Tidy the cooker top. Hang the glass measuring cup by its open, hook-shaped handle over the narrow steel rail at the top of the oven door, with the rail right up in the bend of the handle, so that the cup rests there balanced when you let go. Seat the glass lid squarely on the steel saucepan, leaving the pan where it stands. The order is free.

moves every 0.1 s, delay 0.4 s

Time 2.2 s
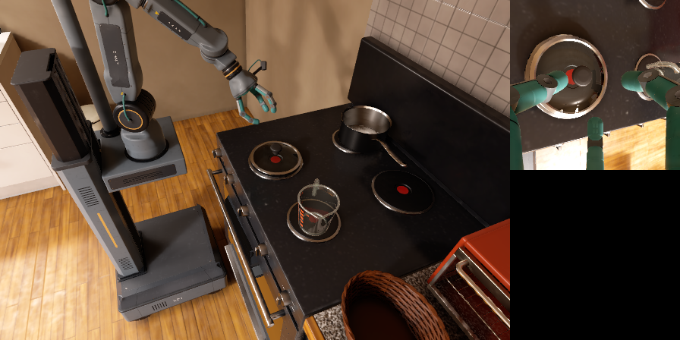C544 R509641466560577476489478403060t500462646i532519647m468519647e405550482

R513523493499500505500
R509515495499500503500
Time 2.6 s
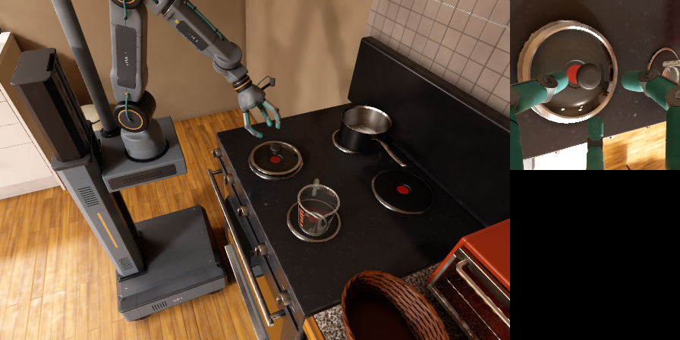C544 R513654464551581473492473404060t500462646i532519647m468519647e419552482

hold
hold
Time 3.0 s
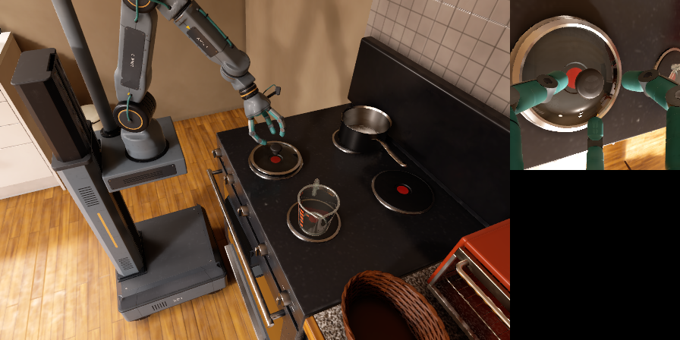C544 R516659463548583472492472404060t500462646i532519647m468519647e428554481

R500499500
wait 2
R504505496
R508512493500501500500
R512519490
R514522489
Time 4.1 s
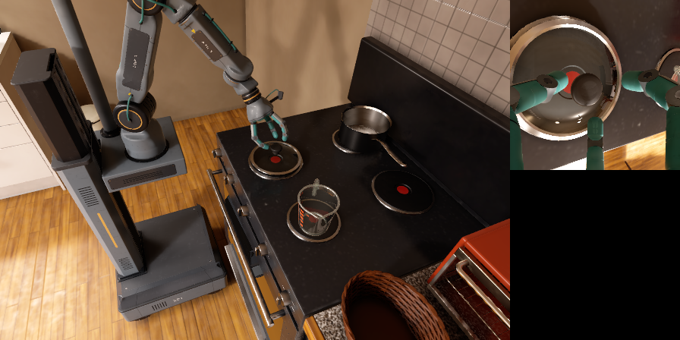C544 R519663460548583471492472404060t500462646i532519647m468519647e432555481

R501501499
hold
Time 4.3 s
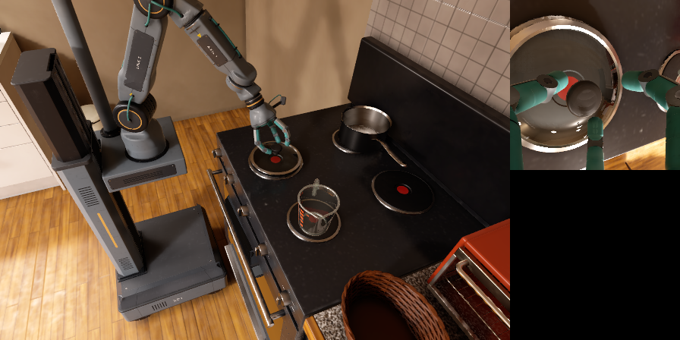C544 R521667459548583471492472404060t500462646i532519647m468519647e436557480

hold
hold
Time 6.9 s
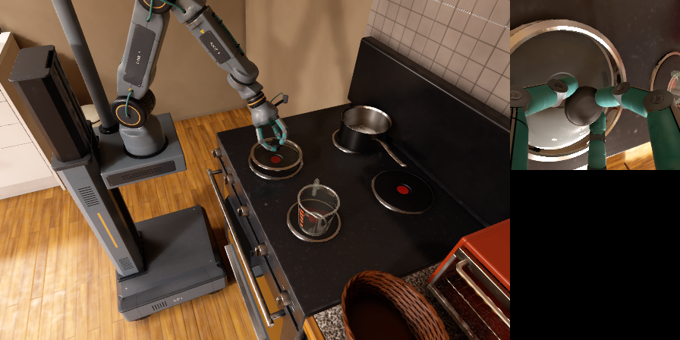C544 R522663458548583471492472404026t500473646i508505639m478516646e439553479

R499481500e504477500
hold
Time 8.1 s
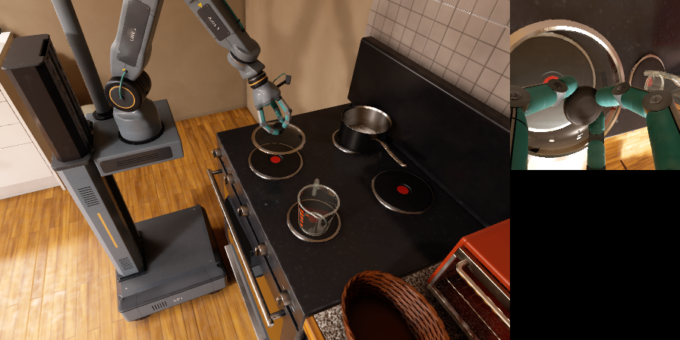C544 R524647458549583472493472404027t500472646i508505640m477515646e440538480

R564484523500487500500
R565490523500486500500
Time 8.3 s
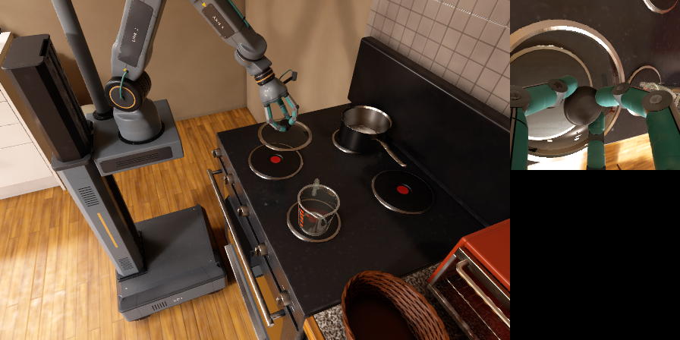C544 R531644461549583474497472404027t500472646i508505640m477515646e442539480

R566494523500486499500
R566499523500486499500
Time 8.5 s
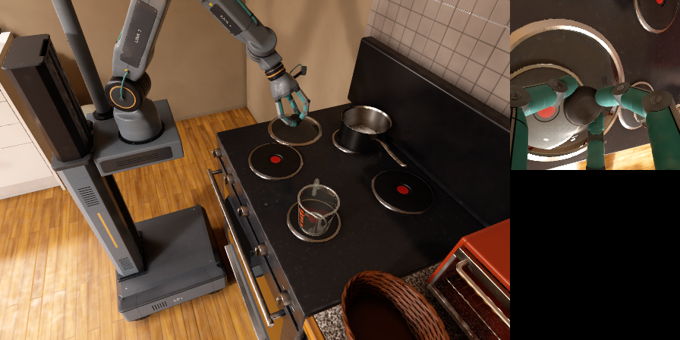C544 R540641464551583477502472404027t500472646i508505640m477514646e445541480

R566502523500486499500
R566504523500486499500
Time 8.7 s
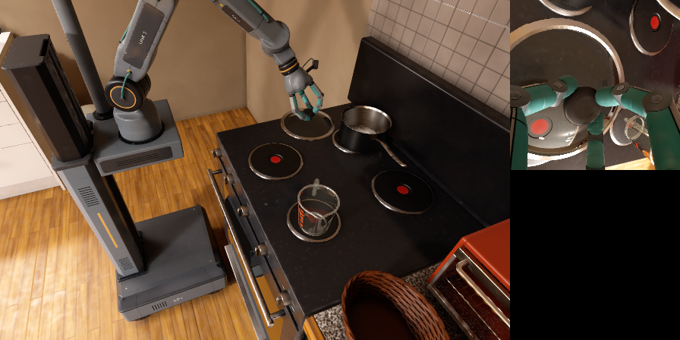C544 R551638468552583481509472404027t500472646i508505640m477514647e451544481

R565505522500487499500
R561506521500487499500
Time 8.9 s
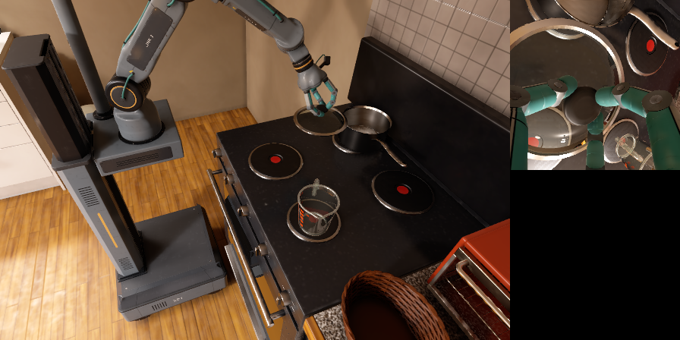C544 R562637472553583485517472405027t500472646i508505640m477514647e458549482

R556506519500488499500
R547505516500490499500
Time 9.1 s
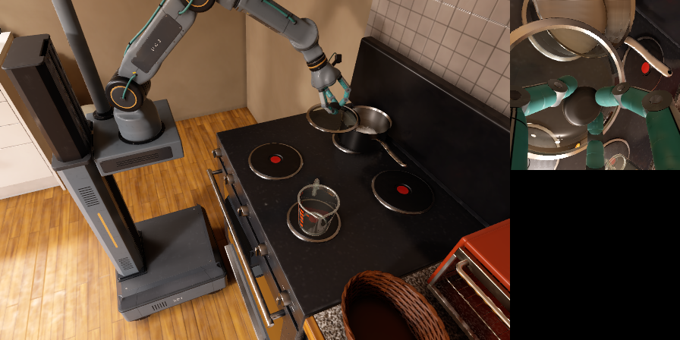C544 R573638476554583489524472407027t500472646i508505640m476514647e466556482

R537504513500492499500
R522501508
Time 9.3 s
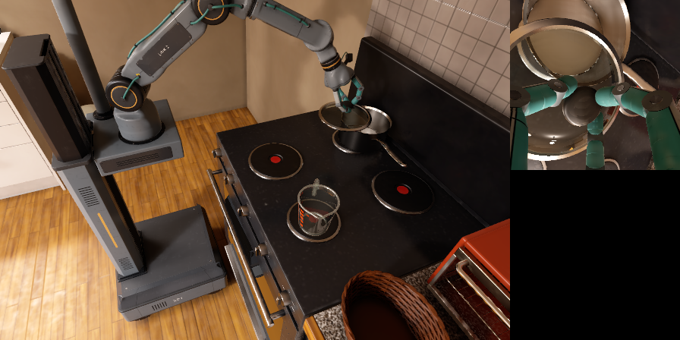C544 R584639480555583493531472409027t500472646i508505640m476514647e474564483

hold
hold
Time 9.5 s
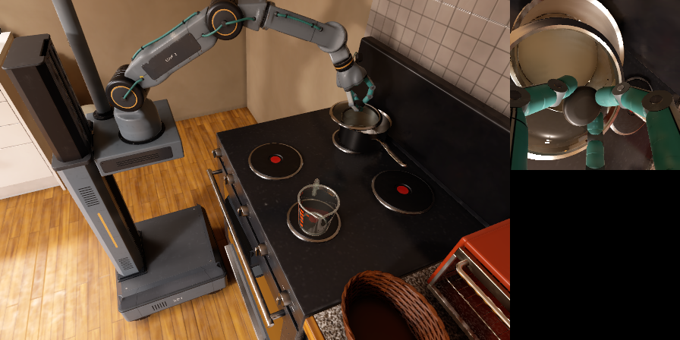C544 R594640483555584497538472412027t500472646i508505640m476514647e482575484

hold
hold
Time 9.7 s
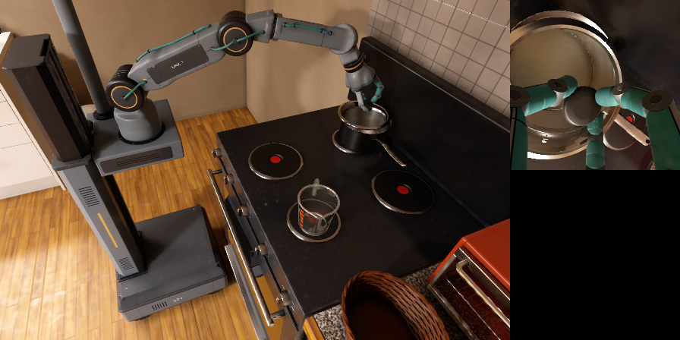C544 R601641486555584500542472414027t500472646i508505640m476514647e488587484

hold
hold
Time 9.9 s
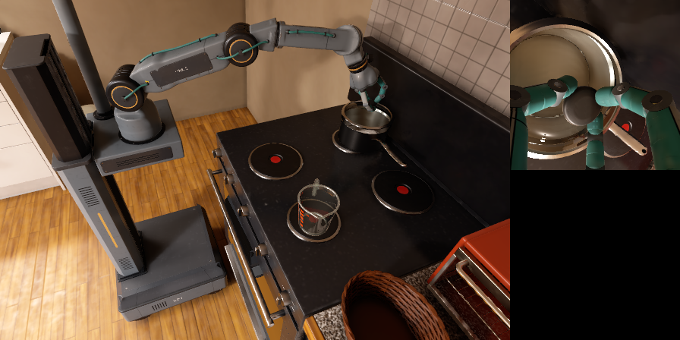C544 R604642487555583501544472414027t500472646i508505640m476514647e490592484

hold
R498497499
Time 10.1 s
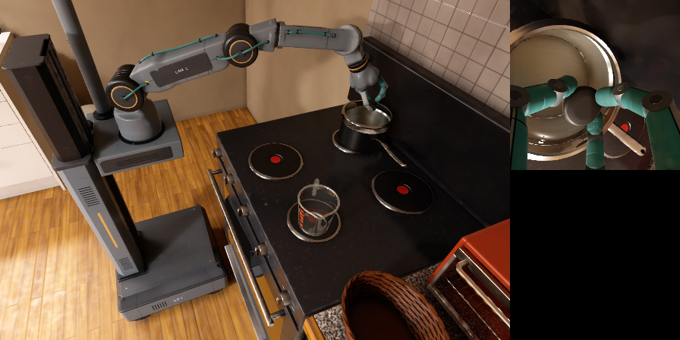C544 R604642487556583501544472414027t500472646i508505640m476514647e491593484

hold
hold
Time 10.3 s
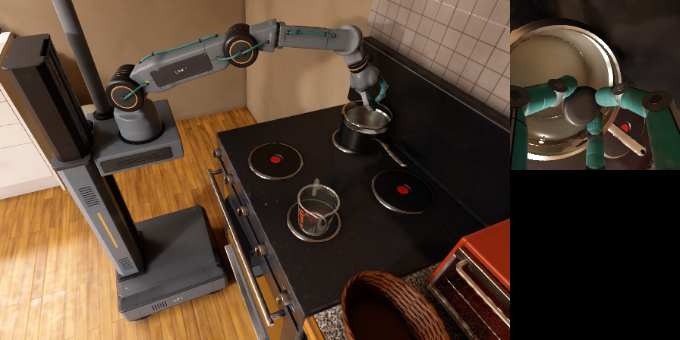C544 R604642487556583501544472414027t500472646i508505640m476514647e491593484

hold
R499502502
R500507504499500501500
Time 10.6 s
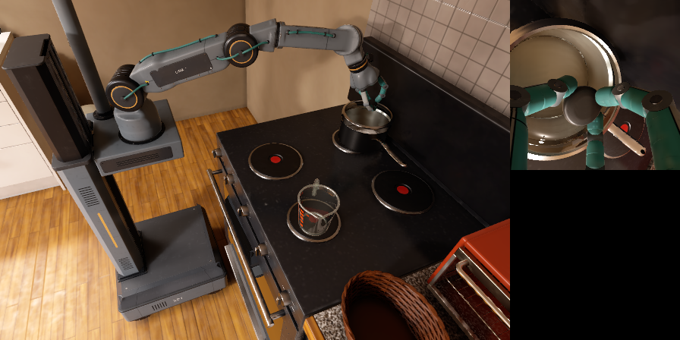C544 R604642487556583501543472414027t500472646i508505640m476514647e491592484

R500512505
R500513503499500501500
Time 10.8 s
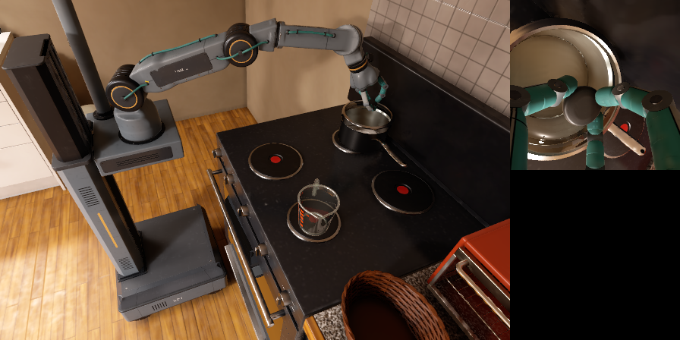C544 R604641487556583501543472414027t500472646i508505640m476514647e490592484

R499510501499500501500
R499508500
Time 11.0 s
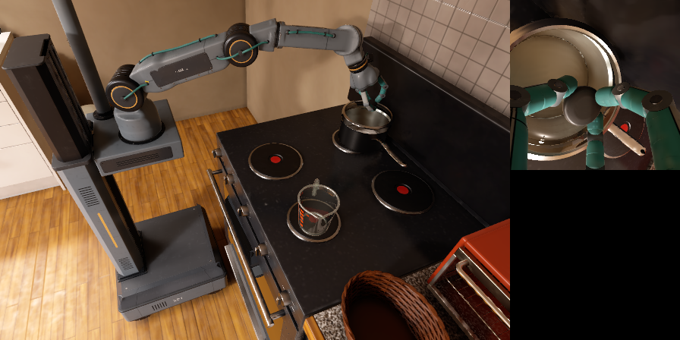C544 R604642487556583501543472414027t500472646i508505640m476514647e490592484

R499504500
hold
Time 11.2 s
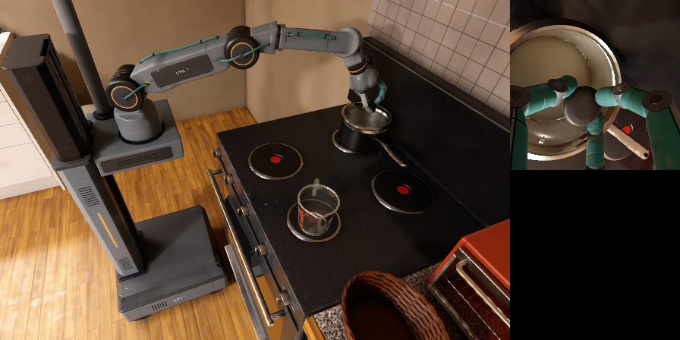C544 R605645488555584500544472415027t500472646i508505640m476514647e491594485

hold
Rt500511496m512490494
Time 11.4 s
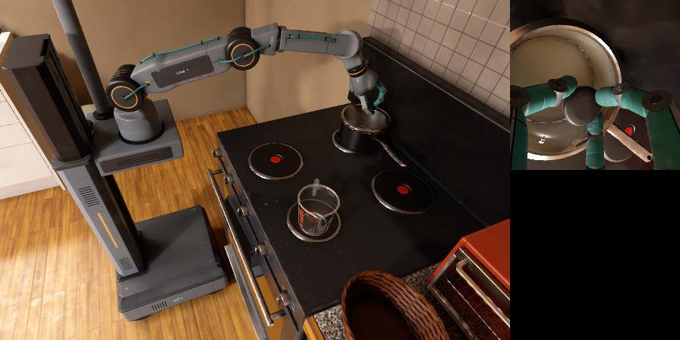C544 R605647488554584500544471415027t500472646i508505640m476514647e492595485

Rt500504499m503495499
Rt500499500i501501500m499500500
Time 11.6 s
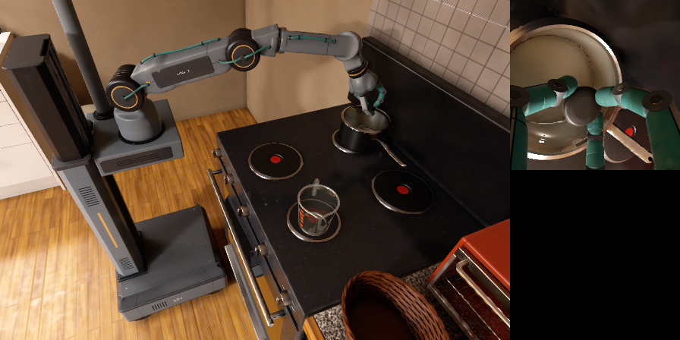C544 R605647488554584500544471415027t500472646i508505640m476514647e492596486

R499498500t500496500i503502500m497501500
Rt500495500i505503501m496501500
R499496500t500482500i523513505m485507499
Rt500473500i534519506m477512499
R498495499t500466500i541523505m470516500
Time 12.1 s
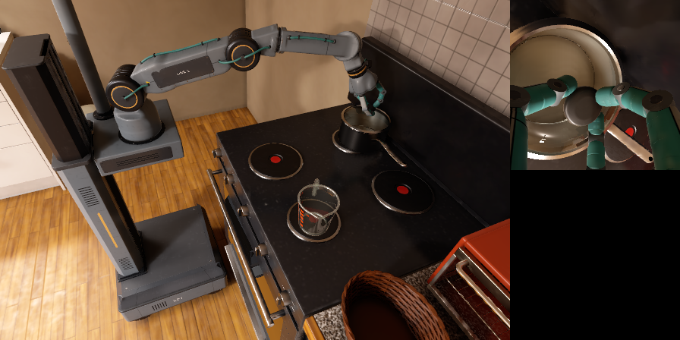C544 R605648488554584500544471415030t500471646i508505640m475516647e492596486

R494490499t500466500i536521502m470517500
R490484499t500481500i527515499m479512499
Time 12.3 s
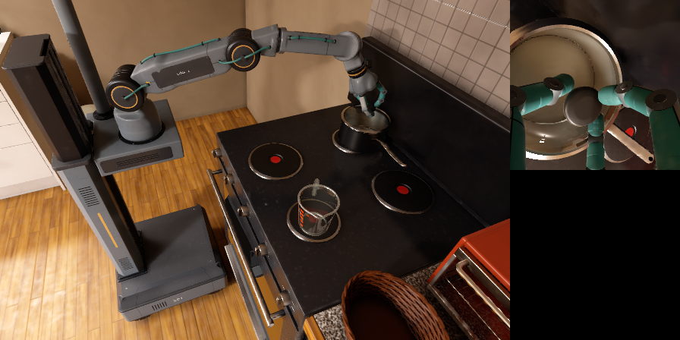C544 R605648488554584500544471415037t500467646i512507641m473517647e492597486

R482477495501503499500t500491500i516509499
R477473488502506499500t500497499
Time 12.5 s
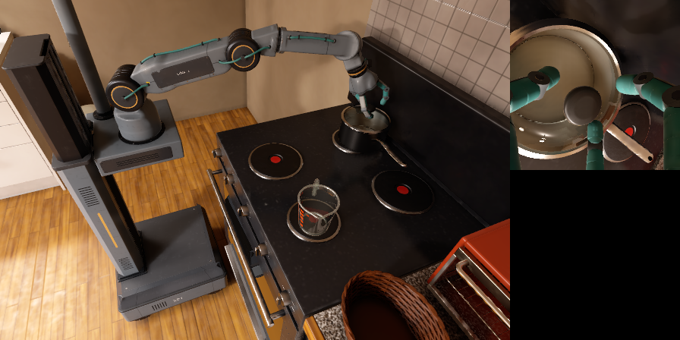C544 R605647488554584500544471415077t500448647i534520646m458524647e492597486

R472477476503511498500
R471484466505516498500t500499500
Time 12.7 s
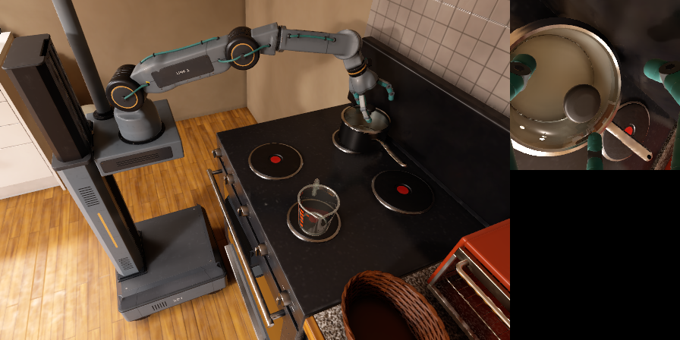C544 R604646488554584500544471415125t500425647i557533648m439535648e491595486

R470490459506520497500t500501500
R471492455506522497500
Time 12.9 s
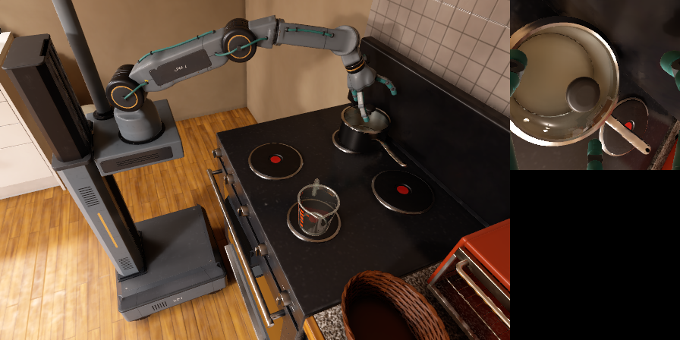C544 R601642488555584499543472414139t500422647i567539647m433539646e489589485

R470494454506522497500
R471495454506522497500
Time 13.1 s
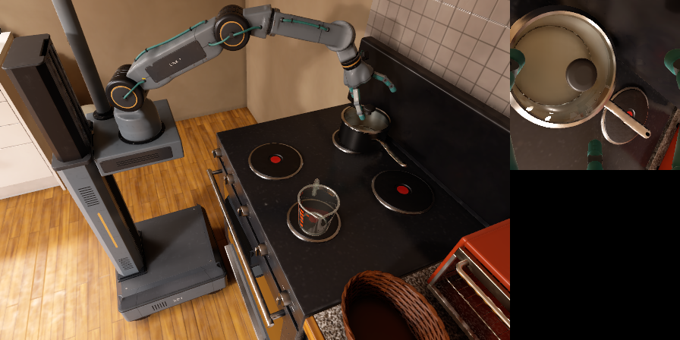C544 R597638483556583497536473411141t500420646i568540647m433539646e485580484

R471496454507522498500
R471497454507522498500
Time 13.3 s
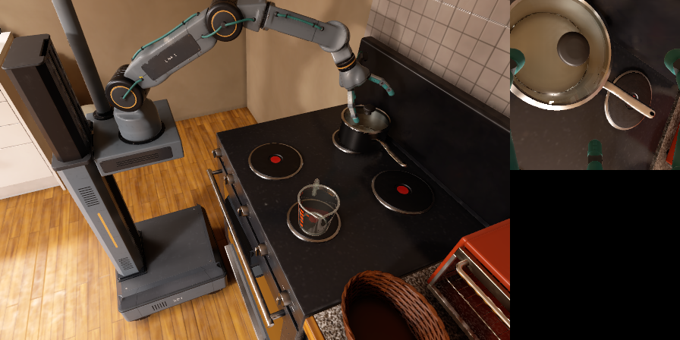C544 R592637476557582494525476406141t500421647i568540647m433539646e480572482

R471498453508522499500
R472498453508522499500
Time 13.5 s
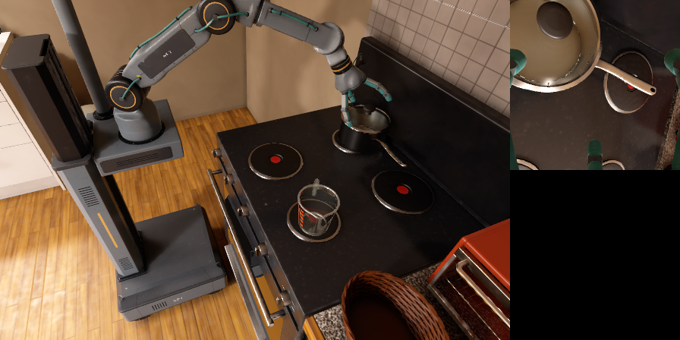C544 R587636468557581489512479403141t500422646i568539647m433539646e476567479

R472499453508522499500
R472500454508522499500
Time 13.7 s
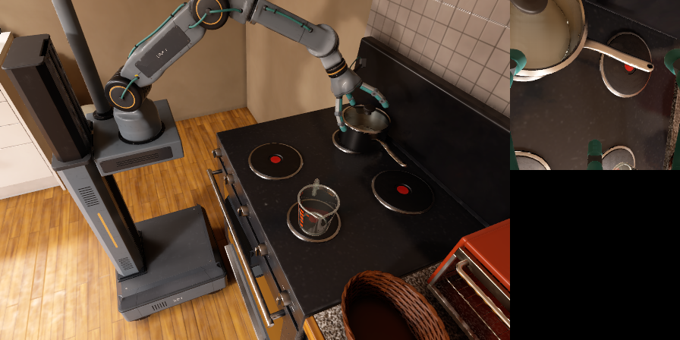C544 R583636461557581486500483401141t500422646i568539647m433539646e473563477

R472502454509522500500
R472502454509522500500
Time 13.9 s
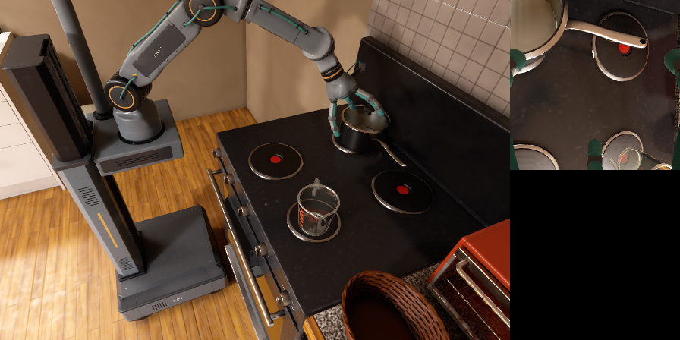C544 R578635453555581482487488402141t500422646i568539647m433539646e470560474

R472504453510522501500
R472504453510521501500
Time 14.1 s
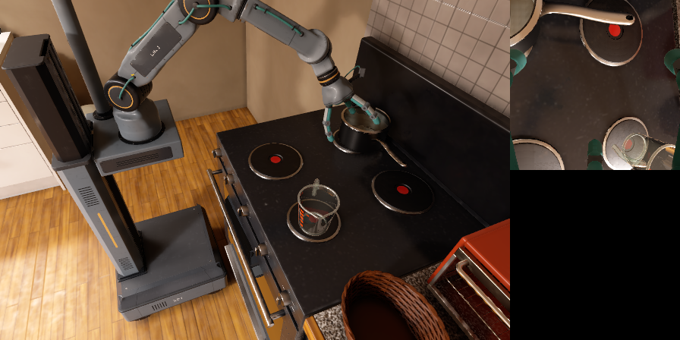C544 R573635445554582479474492404141t500422646i568539647m433539646e467558471

R472505453510521501500
R472506453510521501500
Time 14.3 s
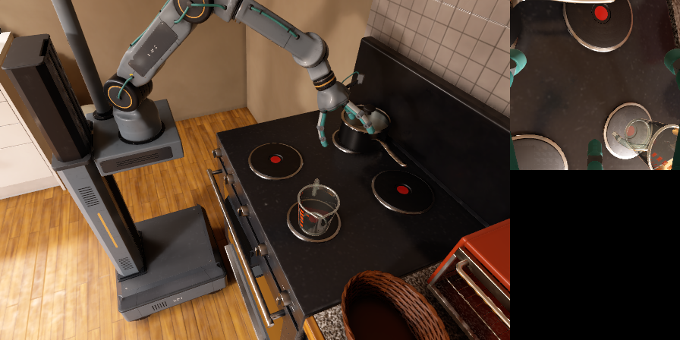C544 R569636437551583477462498407141t500422646i568539647m433539646e465556468

R472507453510521502500
R472509453511520503500
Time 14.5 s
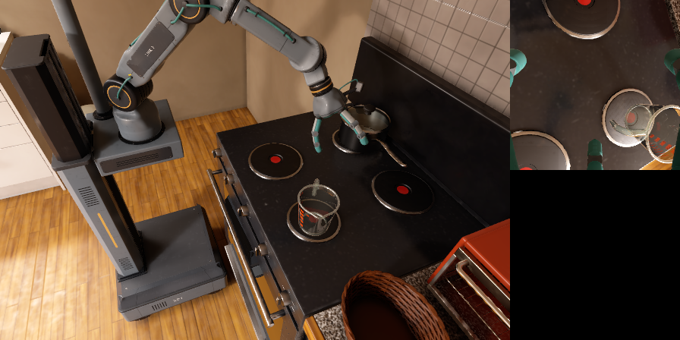C544 R564637429548584476451503413141t500422646i568539647m433539646e464555465

R473510454511520503500
R473511455511520503500
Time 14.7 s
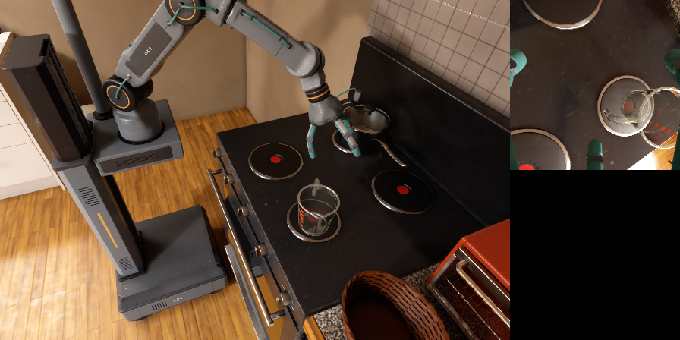C544 R559638421544586475441508420141t500422646i568539647m433539646e462555461

R475510458510518502500
R478509463509516502500
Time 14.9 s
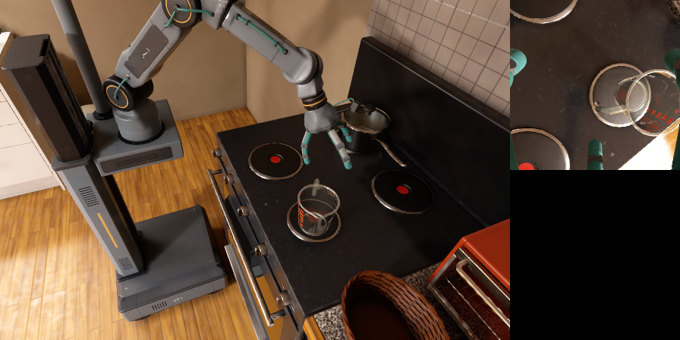C544 R555639413541588475431512428141t500422646i568539647m433539646e461555457

R482508469508513502500
R486506477506510502500
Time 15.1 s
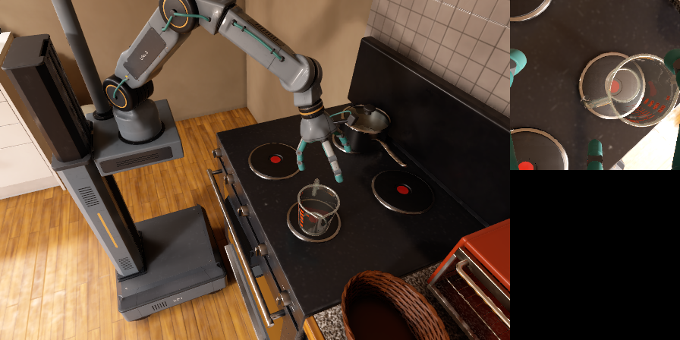C544 R550641405536590477423515438141t500422646i568539647m433539646e461557453

R491503485504507501500
hold
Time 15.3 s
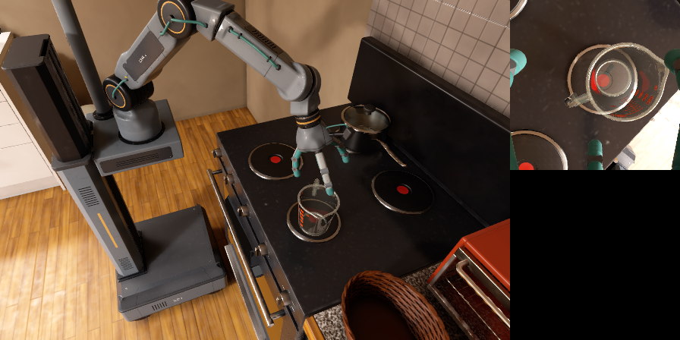C544 R546643398533592479417517447141t500422646i568539647m433539646e460558449

R498500498500501500500
hold
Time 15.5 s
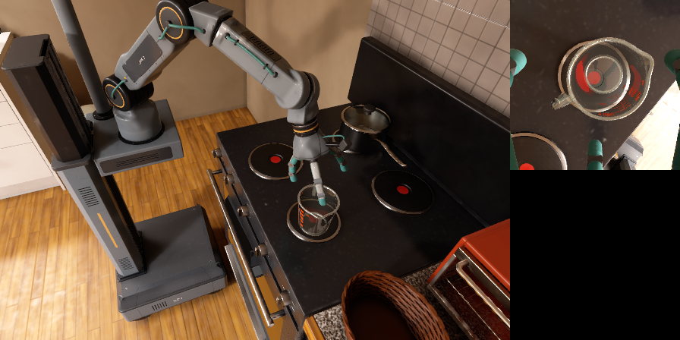C544 R543645393530593481413519454141t500422646i568539647m433539646e460560445

hold
hold
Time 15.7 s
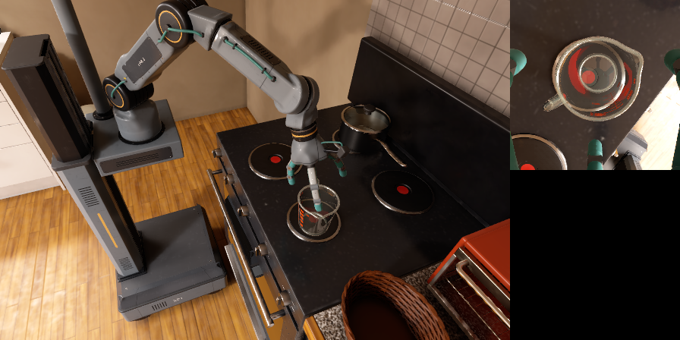C544 R541645391529594482411519458141t500422646i568539647m433539646e460561443

hold
hold
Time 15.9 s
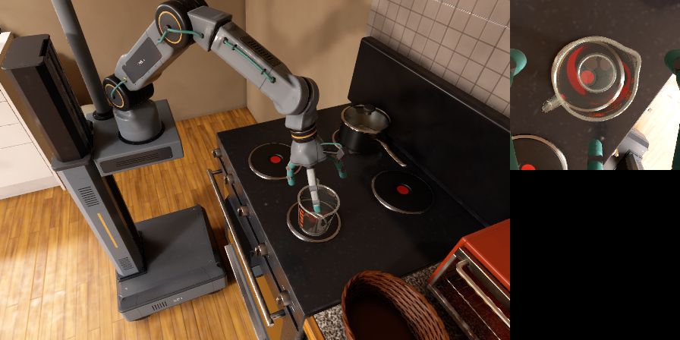C544 R541645390529594482411519459141t500422646i568539647m433539646e460562442

R500500502
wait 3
R500507500
